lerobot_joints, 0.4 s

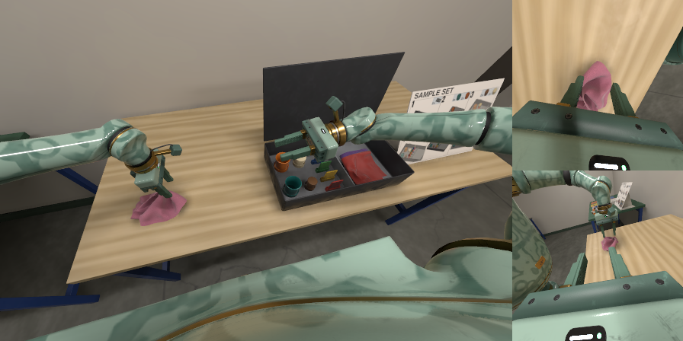R joints 85 70 -106 111 -19 51 -124, 396 -155 271, 2 98 -19, 100 -2 -1, 40. L joints 91 42 -108 102 -119 80 -53, 454 192 125, 0 -6 -100, -100 2 0, 50. Torso joints 378. Base. Head -14 55. Camera 122 -18 604, 56 -14 -82, -24 -97 0
{"right_j1.pos": 85.3, "right_j2.pos": 69.6, "right_j3.pos": -106.4, "right_j4.pos": 111.2, "right_j5.pos": -18.6, "right_j6.pos": 50.7, "right_j7.pos": -123.9, "right_grip.pos": 37, "left_j1.pos": 91.0, "left_j2.pos": 41.9, "left_j3.pos": -107.7, "left_j4.pos": 102.2, "left_j5.pos": -118.7, "left_j6.pos": 80.4, "left_j7.pos": -52.9, "left_grip.pos": 45, "t1.pos": 378.3, "forward.pos": 0.0, "left.pos": 0.0, "turn_left.pos": 0.0, "pan.pos": -13.9, "tilt.pos": 55.0}

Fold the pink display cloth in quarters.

{"right_j1.pos": 81.4, "right_j2.pos": 65.3, "right_j3.pos": -105.3, "right_j4.pos": 111.4, "right_j5.pos": -8.8, "right_j6.pos": 47.5, "right_j7.pos": -132.0, "right_grip.pos": 37, "left_j1.pos": 90.1, "left_j2.pos": 39.2, "left_j3.pos": -109.5, "left_j4.pos": 99.9, "left_j5.pos": -121.3, "left_j6.pos": 80.9, "left_j7.pos": -51.4, "left_grip.pos": 45, "t1.pos": 377.4, "forward.pos": 0.2, "left.pos": -0.1, "turn_left.pos": 0.0, "pan.pos": -13.8, "tilt.pos": 55.0}
